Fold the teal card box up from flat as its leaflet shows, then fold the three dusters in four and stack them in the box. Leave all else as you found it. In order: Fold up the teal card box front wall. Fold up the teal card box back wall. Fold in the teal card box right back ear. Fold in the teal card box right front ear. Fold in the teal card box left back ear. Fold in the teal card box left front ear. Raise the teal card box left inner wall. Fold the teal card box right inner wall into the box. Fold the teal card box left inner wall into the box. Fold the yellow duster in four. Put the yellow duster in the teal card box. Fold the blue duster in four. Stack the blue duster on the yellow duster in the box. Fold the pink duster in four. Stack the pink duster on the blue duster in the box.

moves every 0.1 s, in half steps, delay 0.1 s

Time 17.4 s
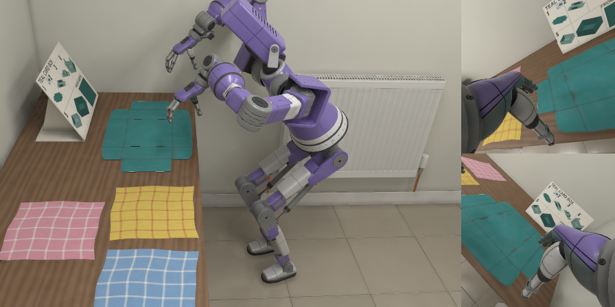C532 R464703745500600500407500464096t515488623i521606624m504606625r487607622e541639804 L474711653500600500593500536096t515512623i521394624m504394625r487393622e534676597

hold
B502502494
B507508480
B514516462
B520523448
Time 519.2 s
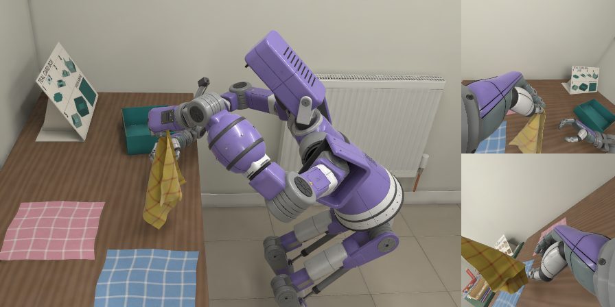C532 R464720589509518402400500490036t515521624i521572626m504573626r488573622e528709697 L468660543493571570600500509000t513457624i522453625m504452625r487453622e550669479

hold
hold
hold
hold
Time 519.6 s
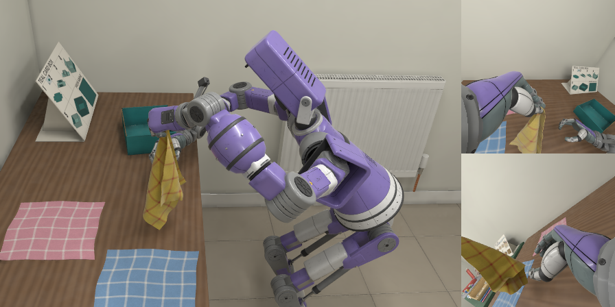C532 R464720589509518402400500490036t515521624i521572626m504573626r488573622e528709697 L468660543493571570600500509000t513457624i522453625m504452625r487453622e550669479

hold
hold
hold
hold
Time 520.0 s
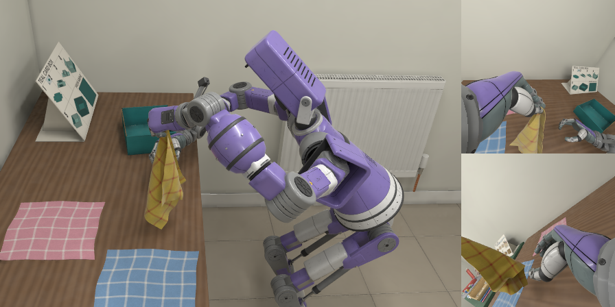C532 R464720589509518402400500490036t515521624i521572626m504573626r488573622e528709697 L468660543493571570600500509000t513457624i522453625m504452625r487453622e550669479

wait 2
R508498489497502500500 L500498503500494500500
R514494488496508499500 L500498507500486500500
R517494490493518500500 L502496511500476500500e503496500
R519490492492524501500 L502496514500470500500e496500502
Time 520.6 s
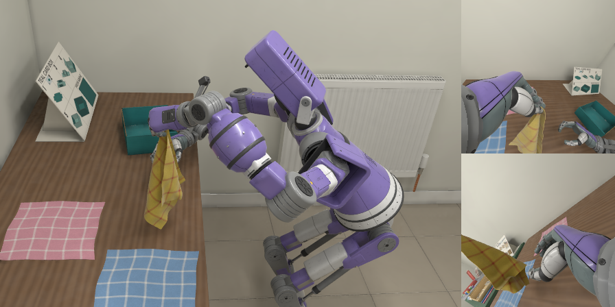C532 R466719587506516401400500494036t515521624i521572626m504573626r488573622e532723695 L468660544488571570599500516000t513457624i522453625m504452625r487453622e550668479

R521490488489526502500 L504496515500466500500e491500506
R521488486489524502500 L502496517500466500500e486498509
R522488484489524502500 L502494517500466500500e483494512
R523488482489524502500 L501494516500466500500e478494516
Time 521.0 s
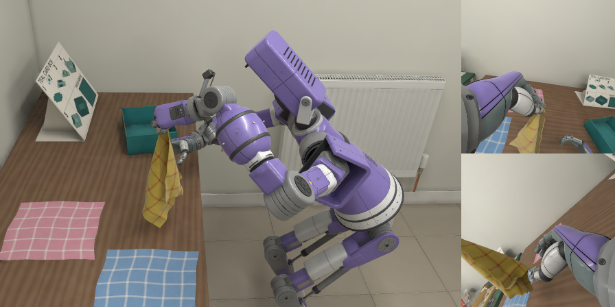C532 R469717585488509401401499512036t515521624i521572626m504573626r488573622e540742686 L468658547472571565592500539000t513457624i522453625m504453624r487453622e548668481

R524490481489524502500 L502496517501466498500e473490522
R523488482492524501500 L501496516501468498500
R521490486492520501500 L501496516500474500500
R516492489494514501500 L502498511500480500500e484488518
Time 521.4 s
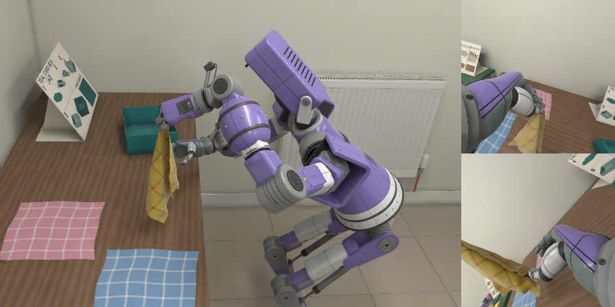C532 R473715582473503404404500527036t515521624i521572626m504573626r488573622e544753675 L468658549459570558582499558000t513457624i522453625m504453624r487453622e544666484

R508496493497506500500 L501498506e488500509
hold
hold
hold
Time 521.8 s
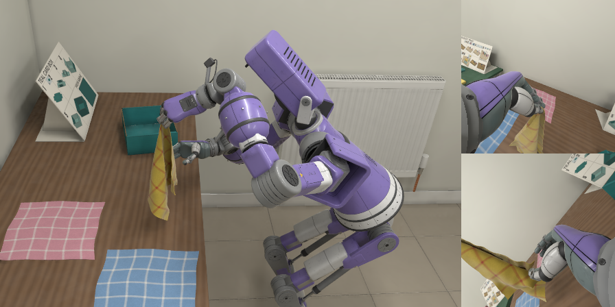C532 R474714581466500406406500534036t515521624i521572626m504573626r488573622e547758669 L468657551454570555576500565000t513457624i522453625m504453624r487453622e542665486

hold
hold
hold
hold
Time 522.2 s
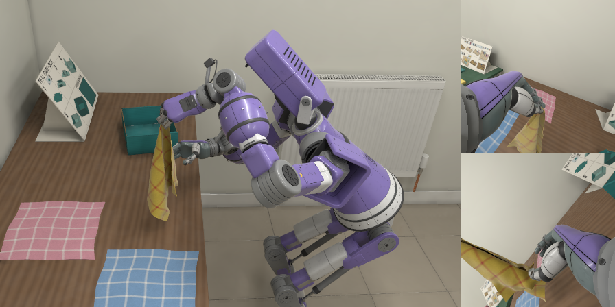C532 R475714581467500406406500533036t515521624i521572626m504573626r488573622e547758669 L468657551454570555576500564000t513457624i522453625m504453624r487453622e542665486

hold
hold
hold
hold
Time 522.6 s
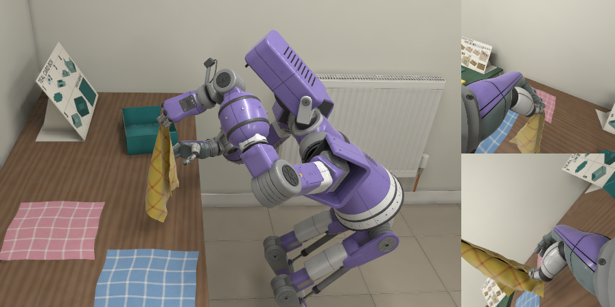C532 R475714581467500406406500533036t515521624i521572626m504573626r488573622e547758669 L468657551455570555576500564000t513457624i522453625m504453624r487453622e542665486

hold
hold
hold
hold
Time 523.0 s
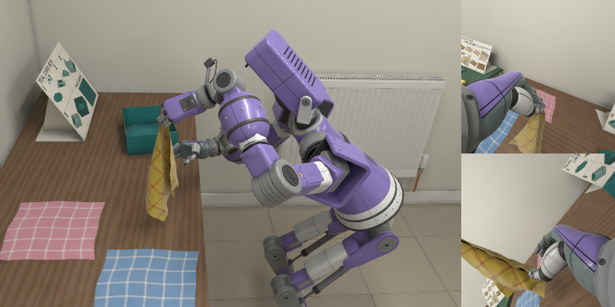C532 R475714581467500406406500533036t515521624i521572626m504573626r488573622e547758669 L468657551454570555576500564000t513457624i522453625m504453624r487453622e542665486

hold
hold
hold
hold
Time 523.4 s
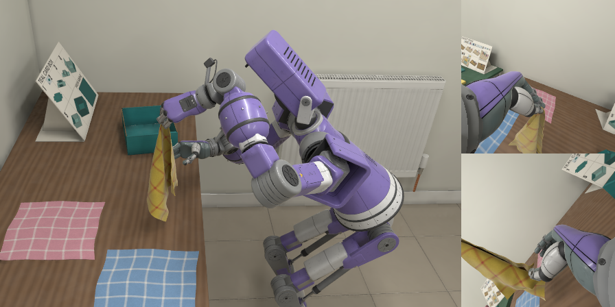C532 R475714581467500406406500533036t515521624i521572626m504573626r488573622e547758669 L468657551454570555576500564000t513457624i522453625m504453624r487453622e542665486

hold
hold
hold
hold
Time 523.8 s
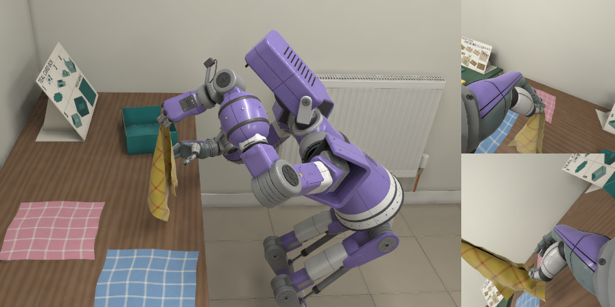C532 R475714581467500406406500533036t515521624i521572626m504573626r488573622e547758669 L468657551454570555576500564000t513457624i522453625m504453624r487453622e542665486

hold
hold
hold
hold
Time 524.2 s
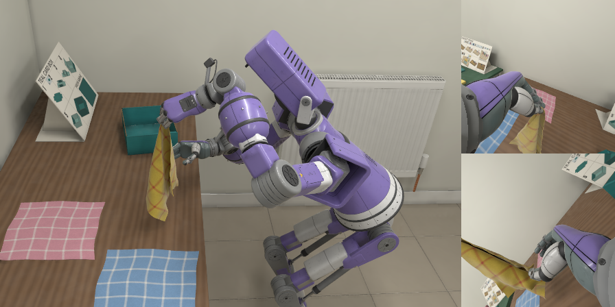C532 R475714581467500406406500533036t515521624i521572626m504573626r488573622e547758669 L468657551454570555576500564000t513457624i522453625m504453624r487453622e542665486

hold
hold
hold
R500500497i500499500m500499500
R498502493t500501500r500496500
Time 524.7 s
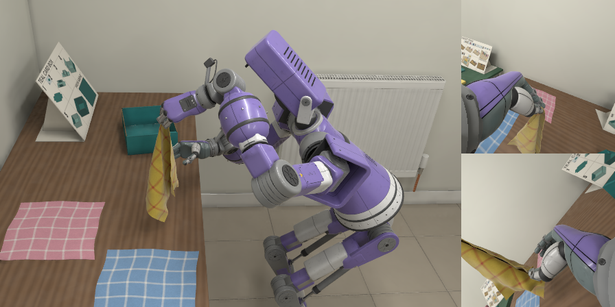C532 R475714581467500406406500533036t515521624i521572626m504573626r488573622e547758669 L468657551455570555576500564000t513457624i522453625m504453624r487453622e542665486

R497502488t500509499i500495499m500497499
R494502478t500502500i500497500m500497500r500498500
R492502471t500504499i500497499m500498499r500499500
R490502470t501513497i500492498m500495499
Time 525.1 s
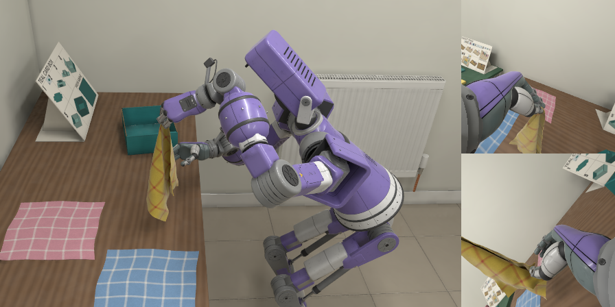C532 R474714578467500406406500533028t515526624i521568625m504570625r488570622e546758666 L468657551455570554576500564000t513457624i522453625m504453624r487453622e542665486

R490502470t500501500i500499500m500499500
R490502470t500506499i500497500m500498500
R492502471t499493502i500505502m500502501
R492502477i500503501
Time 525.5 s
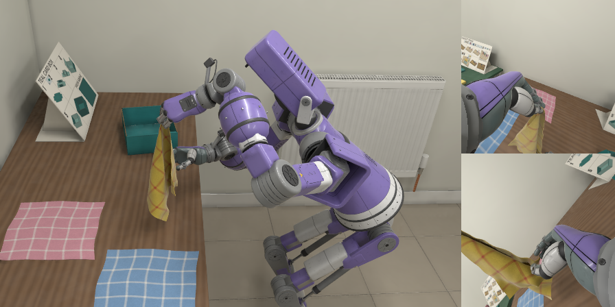C532 R472714571467500406406500533019t515532623i521565625m504567625r488569622e543760657 L468657551454570554576500564000t513457624i522453625m504453624r487453622e542665486

R495502484t500494501
R497502490i500501500
hold
R500500500
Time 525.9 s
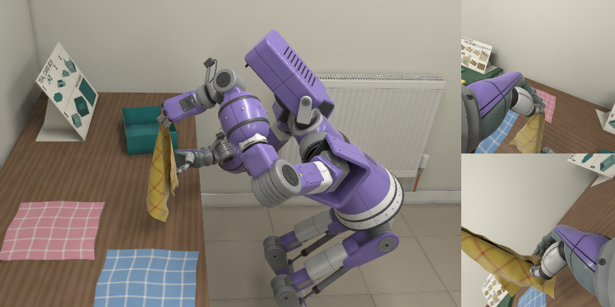C532 R471715567467500406406500533028t515526624i521568626m504569626r488569622e543760655 L468657551455570554576500564000t513457624i522453625m504453624r487453622e542665486

hold
Ri500498500m500498500r500499500
Rt500504501i500494500m500495500r500495500
Rm500494500
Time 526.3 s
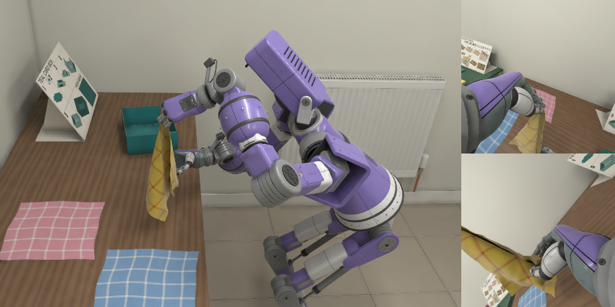C532 R471715568467500406406500533027t515526624i521567626m504568626r488569622e543760655 L468657551455570555576499564000t513457624i522453625m504453624r487453622e542665486

Rt500505500i500494500m500494500r500495500
Rt500506500i500494500m500494500r500495500
Rt500506500i500494500m500494500r500495500
Rt500505500i500494500m500494500r500495500
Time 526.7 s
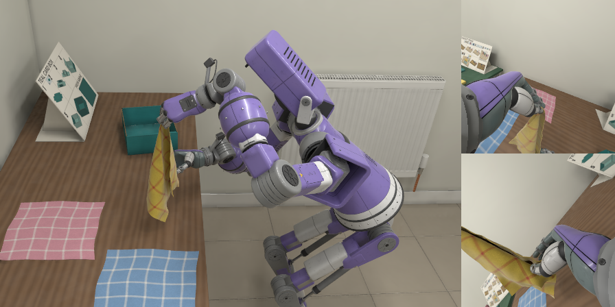C532 R471715568467500406406500533010t515533625i521558626m504559626r488561622e543760655 L468657551455570555576499564000t513457624i522453625m504453624r487453622e542665486

Rt500506500i500494500m500494500r500495500
Rt500506499i500493499m500494499r500495500
Rt500506500i500493499m500494500r500495500
Rt500506500i500494499m500494500r500495500
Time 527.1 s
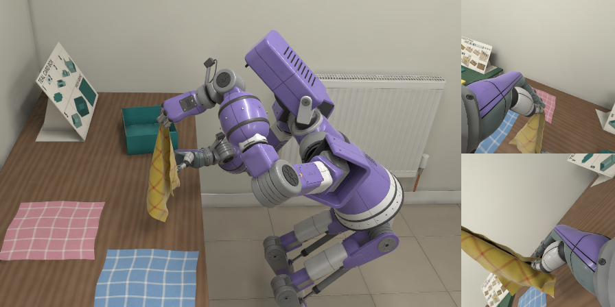C532 R471715568467500406406500533000t515538625i521553626m504552625r488555622e543760655 L468657551455570555576499564000t513457624i522453625m504453624r487453622e542665486

Rt500507500m500495500r500495500
Rt500508499i500496499m500498499r500494500
Rt501519493i499489496m500494497
Rt503532486i497482492m501490494
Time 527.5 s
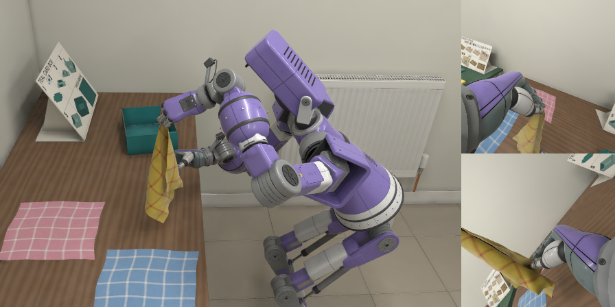C532 R471715568467500406406500533000t515539626i522551626m504550627r488548622e543760655 L468657551455570555576499564000t513457624i522453625m504453624r487453622e542665486

Rt504539481i496477489m501487493
hold
Ri495480490
hold
